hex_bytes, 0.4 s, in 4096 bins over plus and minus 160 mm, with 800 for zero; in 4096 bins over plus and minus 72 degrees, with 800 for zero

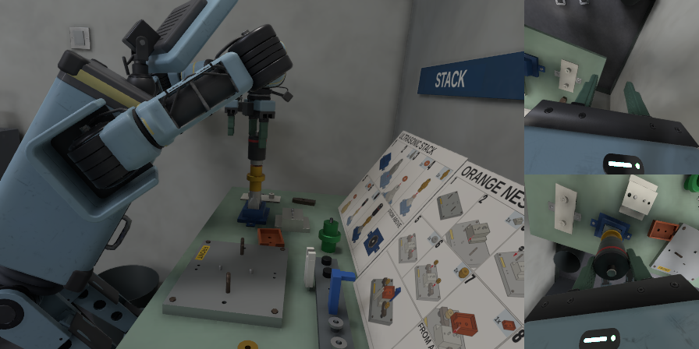R -6 160 985, 0 100 0, 45 0 -89, 53. L -111 177 1313, -1 100 -1, -3 1 100, 48. Base. Camera 393, 1 25 97, 100 -5 0

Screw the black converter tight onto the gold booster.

8018048048017FDD3F8C6800800800800800800904800800800
